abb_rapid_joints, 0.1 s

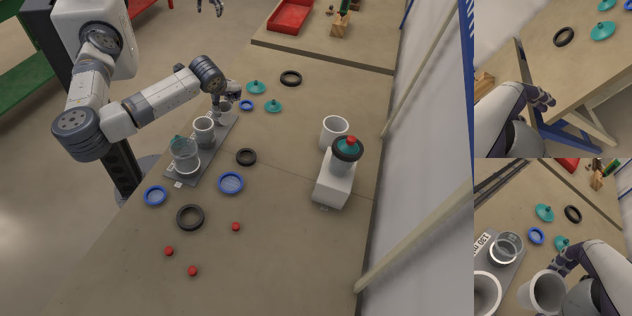R joints 50 92 -44 120 110 -61 -28, 422 -338 1091, 0 -1 -100, 60 80 0, 50, tips 14 13 124, 23 78 125, 6 77 125, -10 41 61, -21 40 55. L joints 76 89 -69 123 93 -59 2, 450 330 1092, 0 0 -100, -84 55 0, 88, tips 15 5 124, 24 -98 126, 6 -98 125, -10 -40 66, -22 -39 59. Torso joints 750. Base. Camera 342 -1063 1731, 10 62 -78, 99 -17 -1
T_ROB_R: MoveAbsJ [49.5,92.0,-43.7,120.1,110.0,-60.9,-27.8], vmax, fine, tool0;
T_ROB_R: g_MoveTo 49.7;
T_ROB_R: Set_thumb [14.5,12.9,124.0];
T_ROB_R: Set_index [23.4,77.7,125.1];
T_ROB_R: Set_middle [6.1,77.4,125.1];
T_ROB_R: Set_ring [-9.8,40.9,61.2];
T_ROB_R: Set_little [-21.5,40.2,55.4];
T_ROB_L: MoveAbsJ [76.1,88.5,-68.9,123.1,92.6,-59.1,1.8], vmax, fine, tool0;
T_ROB_L: g_MoveTo 87.6;
T_ROB_L: Set_thumb [15.2,4.6,124.4];
T_ROB_L: Set_index [23.7,-97.8,125.5];
T_ROB_L: Set_middle [6.2,-98.1,125.2];
T_ROB_L: Set_ring [-10.1,-39.9,66.1];
T_ROB_L: Set_little [-21.7,-39.1,59.2];
Set_torso [750.1];
Set_base [0.0,0.0,0.0];

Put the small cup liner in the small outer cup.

T_ROB_R: MoveAbsJ [51.7,81.2,-41.7,118.5,111.2,-70.9,-35.3], vmax, fine, tool0;
T_ROB_R: g_MoveTo 35.0;
T_ROB_R: Set_thumb [15.5,15.9,124.0];
T_ROB_R: Set_index [22.9,75.1,125.7];
T_ROB_R: Set_middle [6.2,76.0,124.9];
T_ROB_R: Set_ring [-9.8,41.0,61.0];
T_ROB_R: Set_little [-21.2,40.2,55.4];
T_ROB_L: MoveAbsJ [76.0,88.5,-68.9,123.0,92.7,-59.1,1.8], vmax, fine, tool0;
T_ROB_L: g_MoveTo 87.5;
T_ROB_L: Set_thumb [15.3,4.6,124.4];
T_ROB_L: Set_index [23.6,-97.3,125.5];
T_ROB_L: Set_middle [6.3,-98.5,125.2];
T_ROB_L: Set_ring [-10.1,-39.9,65.8];
T_ROB_L: Set_little [-21.3,-39.6,58.9];
Set_base [0.0,-0.1,0.0];
